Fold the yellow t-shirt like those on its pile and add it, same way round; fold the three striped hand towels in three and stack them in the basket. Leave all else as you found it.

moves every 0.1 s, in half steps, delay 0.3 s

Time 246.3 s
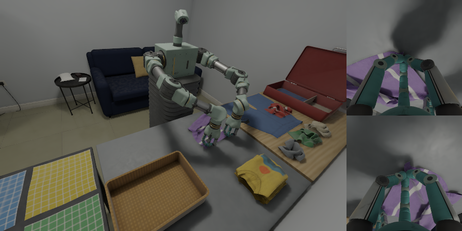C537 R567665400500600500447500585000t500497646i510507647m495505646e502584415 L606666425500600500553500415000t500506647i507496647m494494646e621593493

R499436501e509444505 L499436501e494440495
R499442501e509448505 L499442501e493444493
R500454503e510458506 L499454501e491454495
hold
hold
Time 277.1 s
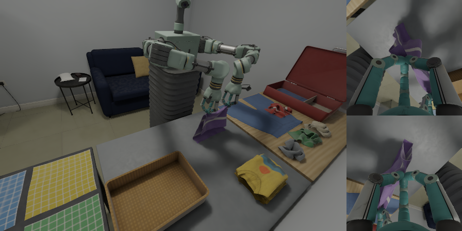C537 R559615418500600501447499585000t500491643i505505642m497500640e490543412 L594616440500600500553499415000t500510643i505498641m493497642e630554501

R496410502 L500410503
R496410502 L500410503
R496410502 L500410503
R497410503499500499500 L500410503
R497410503 L500410503
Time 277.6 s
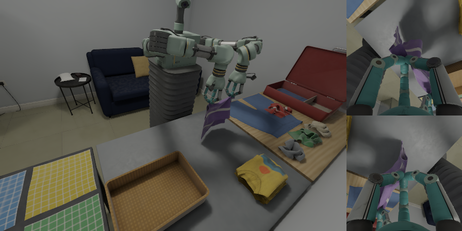C537 R558599417500600501447500585000t500491643i505505642m497500640e488533414 L594599440500600500553499415000t500510643i505498641m493497642e628543502

R497410503 L499410504
R497414503 L500414503
R497434503 L499436504
R497460503
hold
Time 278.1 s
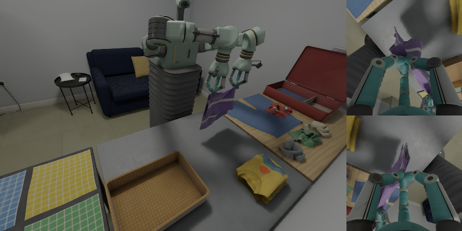C537 R558582417500600500447500585000t500491643i505505642m497500640e487523418 L595582440500600500553500415000t500510643i505498641m493497642e626532504

hold
hold
hold
hold
hold
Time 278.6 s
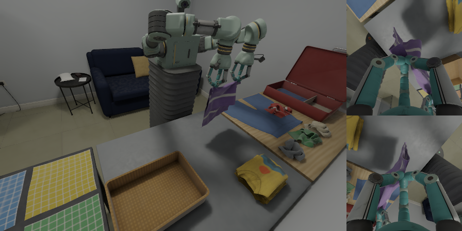C537 R558576417500600500447500585000t500491643i505505642m497500640e487519420 L595576441500600500553500415000t500510643i505498641m493497642e624526504

hold
hold
hold
hold
hold
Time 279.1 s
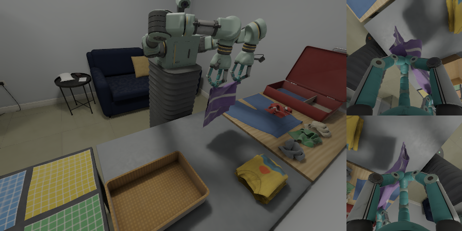C537 R558576417500600500447500585000t500491643i505505642m497500640e487518420 L595576441500600500553500415000t500510643i505498641m493497642e624526504

hold
hold
hold
hold
hold
hold
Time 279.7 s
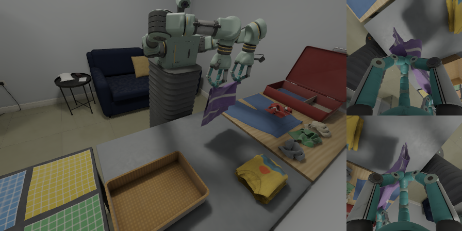C537 R558576417500600500447500585000t500491643i505505642m497500640e487519420 L595576441500600500553500415000t500510643i505498641m493497642e624526504

hold
hold
hold
hold
hold
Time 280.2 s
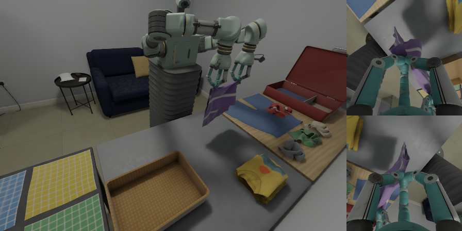C537 R558576417500600500447500585000t500491643i505505642m497500640e487519420 L595576441500600500553500415000t500510643i505498641m493497642e624526504

hold
B500499500
B500494500
B500486500
B500477499
L490496496 B500469499
B500461498
B500454499
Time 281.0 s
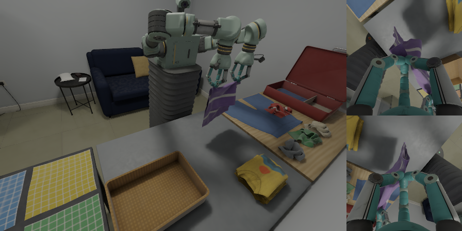C537 R557576417500600500447500585000t500491643i505505642m497500640e485519419 L594576440500600500553500415000t500510643i505498641m493497642e622526503

B499447499
B499442499
B499437498
B500433498
B500430498
